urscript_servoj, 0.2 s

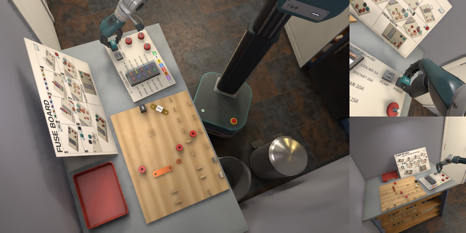R joints -46 37 45 98 39 -45 24, 243 -619 57, 4 -4 -100, 71 -70 5, 16, tips 15 30 124, 23 61 125, 7 61 125, -10 43 56, -22 42 51. Torso joints 873. Base. Camera 796 -244 1045, -32 -2 -95, -31 95 8
servoj([-0.7968, 0.6470, 0.7841, 1.7152, 0.6772, -0.7854, 0.4123])
rq_move(213)
set_thumb([0.015, 0.030, 0.124])
set_index([0.023, 0.061, 0.125])
set_middle([0.007, 0.061, 0.125])
set_ring([-0.010, 0.043, 0.056])
set_little([-0.022, 0.042, 0.051])
set_torso([0.873])
set_base([0.000, 0.000, 0.0000])

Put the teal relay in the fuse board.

servoj([-0.7782, 0.6426, 0.7587, 1.6844, 0.6682, -0.7623, 0.4046])
rq_move(252)
set_thumb([0.019, 0.062, 0.110])
set_index([0.020, 0.042, 0.117])
set_middle([0.005, 0.046, 0.117])
set_ring([-0.010, 0.043, 0.055])
set_little([-0.021, 0.041, 0.051])
set_base([0.000, 0.000, 0.0001])
